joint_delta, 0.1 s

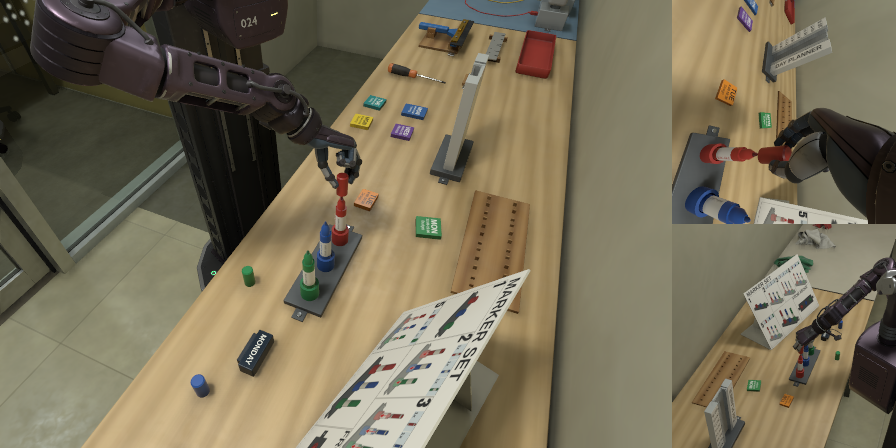R joints 99 48 -127 125 32 -29 24, 450 -80 183, 42 -8 -90, 20 98 0, 16, tips 13 25 104, 20 54 105, 6 53 105, -8 36 47, -18 35 43. Torso joints 732. Base. Camera 872 -503 695, -49 48 -73, 68 73 2

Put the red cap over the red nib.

R484502499482500527499485t500508498i499496499m500496498r500499501l500499500 B500500500
